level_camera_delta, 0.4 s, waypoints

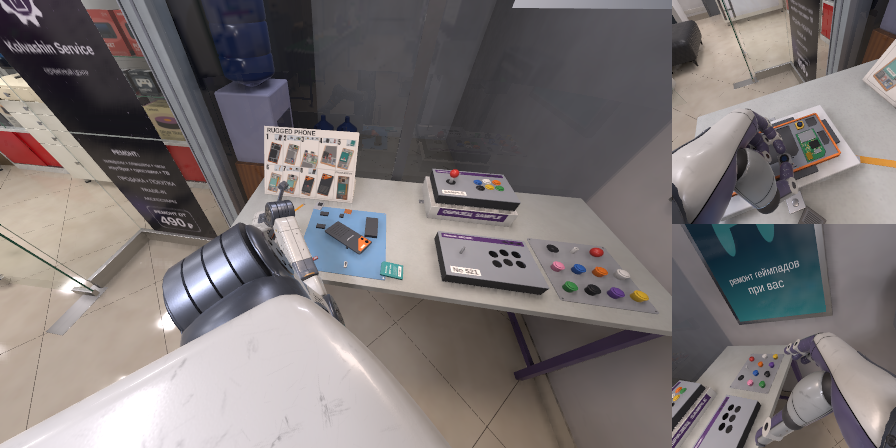R 475 255 65, 18 57 80, 98 -7 -18, 96, tips 15 -12 123, 21 106 124, 4 106 125, -13 107 122, -28 104 102. L -244 624 597, 11 90 43, 99 -5 -16, 5, tips 18 -32 107, 18 -60 108, 7 -44 64, -10 -43 57, -21 -41 52. Base. Head 57 46. Camera 671, 0 72 69, 100 0 0

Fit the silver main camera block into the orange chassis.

R500500500 L480500531505580494495t500497498i501505498m500500500r500501500l501500500
